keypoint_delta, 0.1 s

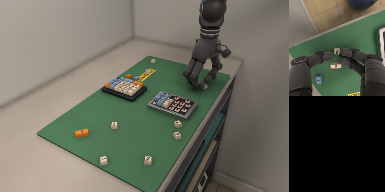R 207 440 745, 1 100 0, -83 0 -56, 17, tips 0 -21 158, 15 19 160, -15 19 160. Base. Camera 458, -1 55 83, 100 1 0

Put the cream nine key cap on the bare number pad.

R500502499497500498504500503t500502500i500498499m500498499 B500500500
